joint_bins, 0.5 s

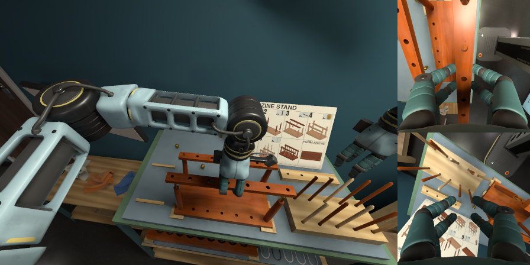R joints 80 74 -59 105 93 -111 -89, 431 -373 1085, 0 1 -100, -49 87 0, 27, tips 19 -21 131, 19 22 131, -19 21 131, -19 -21 131. L joints 105 11 -92 102 -76 88 -89, 364 -45 1040, 0 1 -100, -100 0 0, 21, tips 19 19 129, 19 -18 130, -19 -18 130, -19 19 130. Torso joints 710. Base. Head 7 41. Camera 137 8 1418, 75 10 -66, 13 -99 0

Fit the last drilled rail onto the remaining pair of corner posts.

128 129 128 128 128 128 127 61 128 128 128 128 128 128 128 128 128 128 128 128 125 127 125 128 124 125 129 14 128 128 128 128 128 128 128 128 128 128 128 128 128 128 128 128 128 128
